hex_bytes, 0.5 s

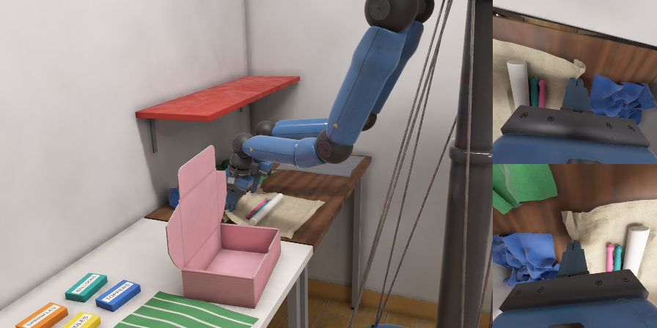R -6 601 1573, -25 96 11, 87 27 -41, 2. L -79 599 1410, -25 96 12, -87 -27 41, 2. Base. Camera 642, -1 31 95, 100 5 0

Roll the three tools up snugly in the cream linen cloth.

7FD8AF6AB8677FD807F8E7FD74F6B079A810805FFF800800800
